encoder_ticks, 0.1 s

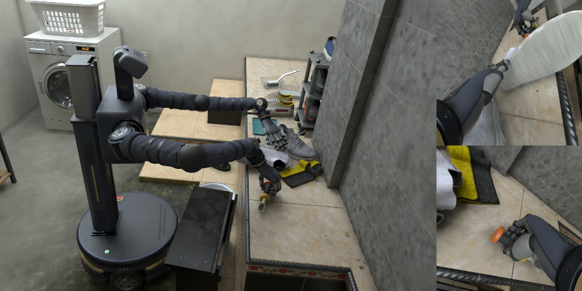R joints 109 43 -119 90 70 -62 74, 643 -272 697, -5 1 -100, 94 -33 -5, 20, tips 15 30 124, 21 65 125, 4 65 125, -12 63 122, -28 63 109. L joints 78 10 -55 36 96 -69 -56, 720 36 713, 6 -20 -98, -32 93 -21, 29, tips 56 -104 74, 26 -143 98, 4 -153 102, -18 -145 97, -40 -123 85. Torso joints 400. Base. Camera 270 -1307 1564, 12 84 -53, 99 -11 6
3289,2540,695,3074,2848,1346,2889,20,15,30,124,21,65,125,4,65,125,-12,63,122,-28,63,109,2939,2161,1422,2460,3136,1268,1415,29,56,-104,74,26,-143,98,4,-153,102,-18,-145,97,-40,-123,85,400,0,0,2048

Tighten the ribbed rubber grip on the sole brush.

3294,2588,691,3107,2841,1446,2751,6,15,40,121,20,59,123,4,62,124,-12,61,121,-28,63,109,2941,2158,1419,2457,3132,1266,1416,29,56,-104,75,27,-145,93,4,-154,102,-18,-145,97,-40,-122,85,399,0,0,2048
